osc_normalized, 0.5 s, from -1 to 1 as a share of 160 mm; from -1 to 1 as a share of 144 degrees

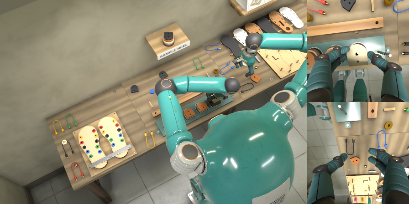R 380 -300 143, 0 -1 -100, 100 0 0, 50, tips 0 -34 145, 12 33 147, -12 33 146. L 348 -121 78, 35 0 -94, -15 -99 -6, 45, tips 0 31 145, 12 -27 146, -12 -33 147. Base. Camera -216 453 1475, 44 -17 -88, -46 -88 -6

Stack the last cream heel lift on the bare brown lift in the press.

[0.000, 0.000, 0.000, 0.000, 0.000, 0.000, 0.19, 0.000, 0.000, 0.000, 0.000, 0.000, 0.000, 0.000, 0.000, 0.000, -0.001, -0.009, -0.031, 0.000, 0.000, -0.004, 0.53, 0.000, 0.000, 0.000, 0.000, 0.000, 0.000, 0.000, 0.000, 0.000, 0.000, 0.000, 0.000]
